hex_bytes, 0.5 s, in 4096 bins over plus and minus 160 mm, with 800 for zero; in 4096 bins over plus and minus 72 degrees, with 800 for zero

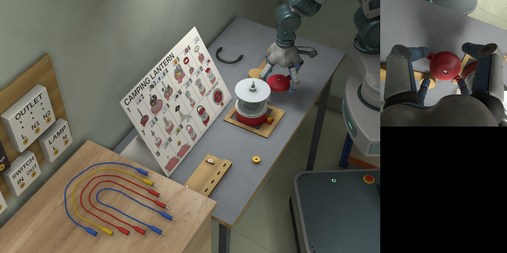R 280 1293 1433, 0 100 0, -87 0 -48, 103, tips 0 -54 157, 66 0 157, 0 67 158, -66 0 158. Base. Camera 1370, -2 73 68, 100 3 0

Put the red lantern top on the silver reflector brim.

84E9463197EE7FF6A973B800800800800800800800800800800800800800800800
